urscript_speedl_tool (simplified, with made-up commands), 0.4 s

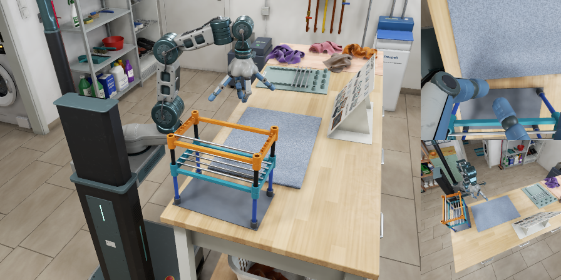R 97 634 1267, 0 100 -1, 30 -1 -95, 14, tips 0 -17 157, 124 0 138, 0 16 157, -124 0 138. Base. Camera 1812, -2 55 84, 100 4 0

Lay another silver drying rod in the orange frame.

speedl(in_tool([0.135, -0.169, 0.106, 0.00, -0.01, -0.58]), a=5)
rq_move(233)
set_thumb([0.000, 0.000, 0.000])
set_index([0.000, 0.000, 0.000])
set_middle([0.000, 0.000, 0.000])
set_ring([0.000, 0.000, 0.000])
set_base([0.000, 0.000, 0.000])
